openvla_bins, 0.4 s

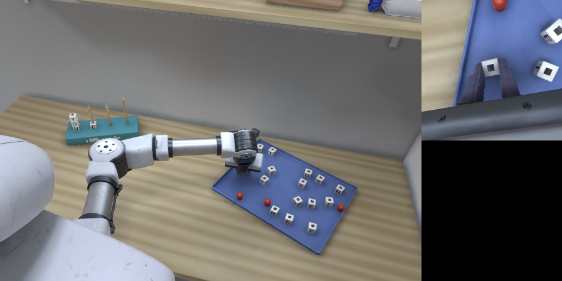R 109 100 1127, 7 40 91, 98 16 -14, 21. Base. Camera 867, 2 -73 -68

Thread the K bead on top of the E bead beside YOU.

99 94 112 128 126 126 0 128 128 128
